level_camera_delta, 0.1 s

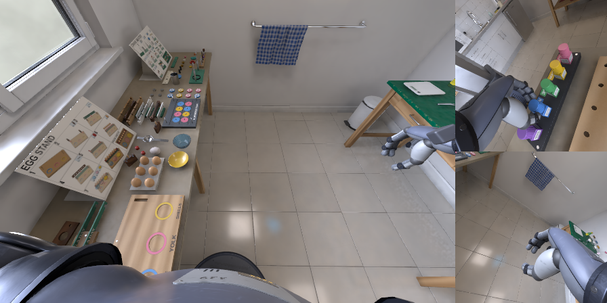R 436 360 251, 0 100 0, 16 0 99, 29, tips 15 25 124, 23 69 125, 6 69 125, -10 40 66, -22 39 59. L -265 645 -250, -1 100 -2, -80 0 60, 31, tips 15 -23 125, 24 -69 126, 7 -70 125, -10 -42 57, -22 -41 51. Base. Head 9 53. Camera 1522, 0 79 61, 100 0 0

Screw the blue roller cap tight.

R500500500500500500499t500500500i500500500m500500500r500500500l500500500 L500499500500474500503t500501500i500498500m499499500r500501505l501501504 B500500500
